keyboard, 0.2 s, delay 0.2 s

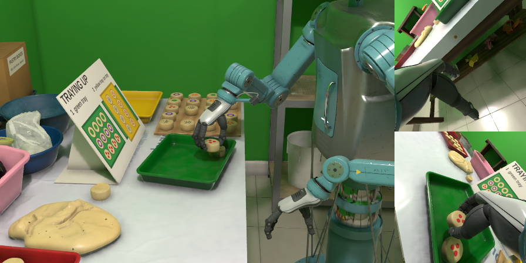R 37 600 1320, 0 100 0, -88 0 -47, 41, tips 15 17 124, 21 73 125, 3 73 125. L 243 753 1079, 0 100 0, 100 0 4, 96, tips 15 12 123, 21 -106 124, 4 -106 125. Base. Camera 1449, 0 39 92, 100 1 0

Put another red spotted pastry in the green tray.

R> f24 s2 x15
